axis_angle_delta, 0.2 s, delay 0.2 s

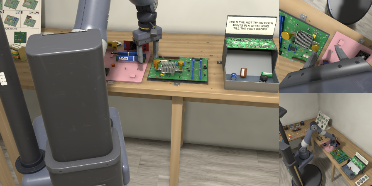R 411 -265 887, 0 -1 -100, -39 92 0, 62. Base. Camera -712 -55 1469, 82 -12 -55, -17 -98 -3

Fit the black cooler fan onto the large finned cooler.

position: 2.9 11.7 -0.5; rotation: 0.01 0.00 1.00 30.7; gripper: 6.3
base: 0.0 0.0 0.0
